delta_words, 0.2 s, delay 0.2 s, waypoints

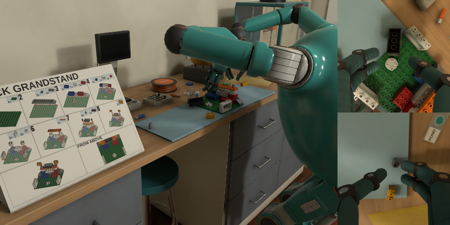R 334 423 1550, 0 100 0, -72 0 69, 20, tips 0 -19 146, 12 18 147, -12 18 147. L 161 385 1272, -42 89 19, 4 -20 98, 43, tips 0 31 146, 12 -29 147, -12 -30 147. Base. Camera 494, 0 37 93, 100 0 0

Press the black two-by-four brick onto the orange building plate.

R right 1 near 1 close 1t500500500i500500500m500500501 L left 6 down 18 away 4 tipaway 2 tipleft 4 open 1t500499500i500501500m500501500 B500500500
